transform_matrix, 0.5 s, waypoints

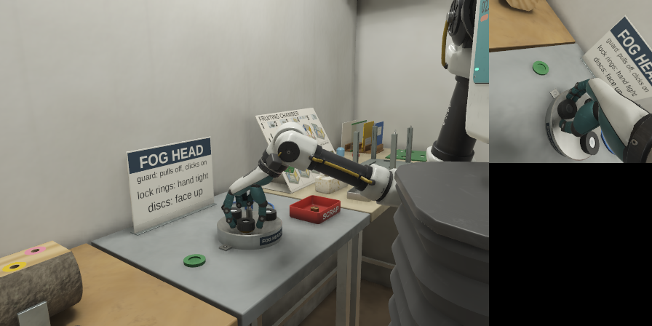R 440 -305 916, 0 -1 -100, 100 0 0, 47, tips 15 16 124, 24 78 125, 6 78 125, -10 41 62, -22 40 56. Camera 228 472 1234, 26 -94 -21, -97 -26 -3
matrix: 0.000 1.000 -0.001 0.440 1.000 0.000 -0.012 -0.305 -0.012 -0.001 -1.000 0.916; gripper: 0.047; thumb: 0.015 0.016 0.124; index: 0.024 0.078 0.125; middle: 0.006 0.078 0.125; ring: -0.010 0.041 0.062; little: -0.022 0.040 0.056

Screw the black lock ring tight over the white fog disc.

matrix: -0.889 0.459 0.002 0.441 0.459 0.889 0.000 -0.303 -0.002 0.001 -1.000 0.917; gripper: 0.048; index: 0.024 0.077 0.125; ring: -0.010 0.041 0.065; little: -0.021 0.040 0.059
